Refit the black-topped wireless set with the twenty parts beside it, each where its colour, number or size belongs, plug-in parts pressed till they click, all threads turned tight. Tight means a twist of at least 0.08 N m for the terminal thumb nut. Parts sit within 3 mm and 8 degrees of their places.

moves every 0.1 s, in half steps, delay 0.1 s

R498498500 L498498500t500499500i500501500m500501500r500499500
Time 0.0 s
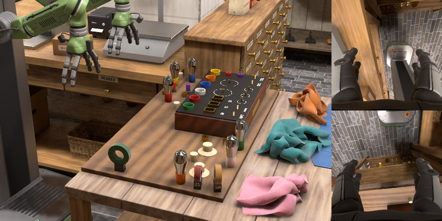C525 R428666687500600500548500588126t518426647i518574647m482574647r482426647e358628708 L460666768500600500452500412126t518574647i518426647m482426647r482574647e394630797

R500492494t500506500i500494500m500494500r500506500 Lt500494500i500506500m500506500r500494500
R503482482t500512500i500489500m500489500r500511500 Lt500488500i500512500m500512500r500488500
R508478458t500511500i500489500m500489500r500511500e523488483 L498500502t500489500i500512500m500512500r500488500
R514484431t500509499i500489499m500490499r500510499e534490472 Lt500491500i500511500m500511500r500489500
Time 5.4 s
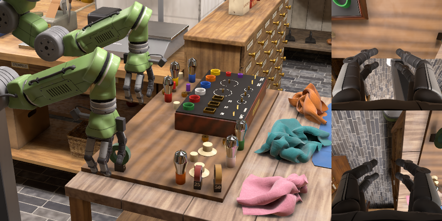C525 R467663527500600500538500592040t518472646i518528646m482528646r482472646e399623551 L483662630500600500462500408039t518528647i518473647m482473647r482527647e414626651

B510486502
B505492501
hold
hold
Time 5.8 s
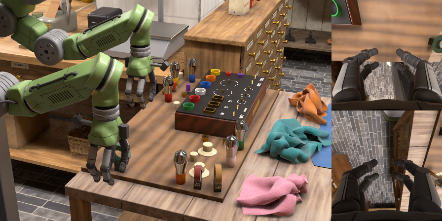C525 R469663521500600500538500592040t518472646i518528646m482528646r482472646e400623547 L484662624500600500462500408039t518528647i518473647m482473647r482527647e414626647

hold
hold
hold
hold
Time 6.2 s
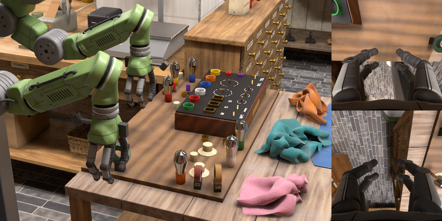C525 R469662522500600500538500592040t518472646i518528646m482528646r482472646e400623547 L483662625500600500462500408039t518528647i518473647m482473647r482527647e415626647

hold
hold
hold
hold
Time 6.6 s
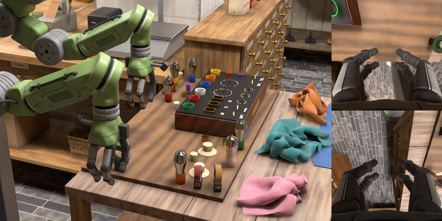C525 R469663521500600500538500592040t518472646i518528646m482528646r482472646e400623547 L484662625500600500462500408039t518528647i518473647m482473647r482527647e415626647

hold
hold
hold
hold
L509496488500508500500
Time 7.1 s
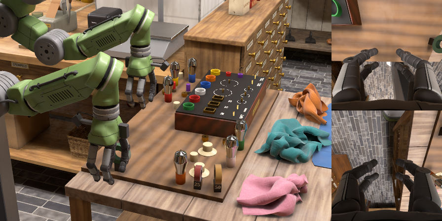C525 R469663521500600500538500592040t518472646i518528646m482528646r482472646e400623547 L484662625500600500462500408039t518528647i518473647m482473647r482527647e415626647

L522494473500518500500
L541502452502530502500
L556514435502540502500
L573526418502552502500
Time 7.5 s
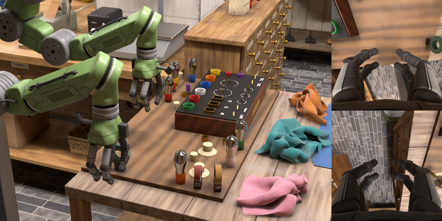C525 R469662521500600500538500592040t518472646i518528646m482528646r482472646e400623547 L492663616498600501445500417039t518528647i518473647m482473647r482527647e425626642

L582534407502560502500e593502443
L586536401502562502500e592488437
L584538401500562500500
L582538405500562498500
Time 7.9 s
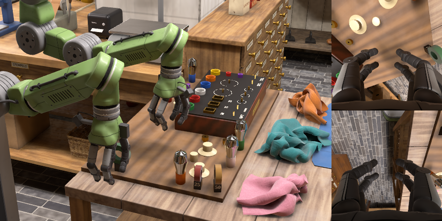C525 R469663521500600500538500592040t518472646i518528646m482528646r482472646e400623547 L509671597496600505415499447039t518528647i518472647m482472647r482528647e445624629

L575538410500558498500
L564536426500548498500
L549532443500538496500
L532530462500526496500
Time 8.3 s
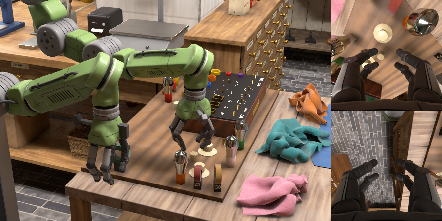C525 R469663521500600500538500592040t518472646i518528646m482528646r482472646e400623547 L523679581497600507402499479040t518528647i518472647m482472647r482528647e459622617

L515526481498514496500
L504514494498506498500
L500504500
hold
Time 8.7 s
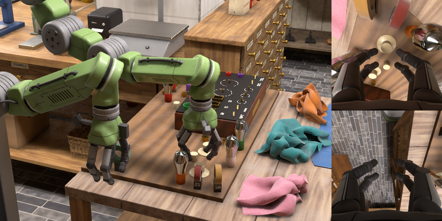C525 R469662521500600500538500592040t518472646i518528646m482528646r482472646e400623547 L525682578499600507401500486040t518528647i518472647m482472647r482528647e461622615

hold
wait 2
L496498502
L496498504
hold
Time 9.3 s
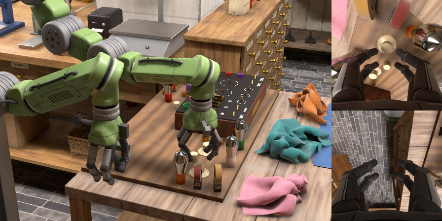C525 R469663521500600500538500592040t518472646i518528646m482528646r482472646e400623547 L525682578499600507401500486040t518528647i518472647m482472647r482528647e461622615

hold
hold
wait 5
L498504502
L498512502
